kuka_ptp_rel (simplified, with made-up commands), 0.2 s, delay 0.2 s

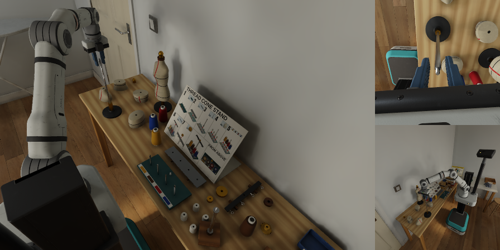R joints 36 40 64 0 76 137, 591 -383 336, 0 1 -100, 12 -99 -1, 26. Torso joints 532. Base. Camera -497 -62 919, 55 -47 -69, -62 -78 5

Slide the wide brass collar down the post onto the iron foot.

PTP_REL {A1 0.98, A2 -2.56, A3 1.00, A4 0.44, A5 0.56, A6 -0.52}
GRIP(63.7)
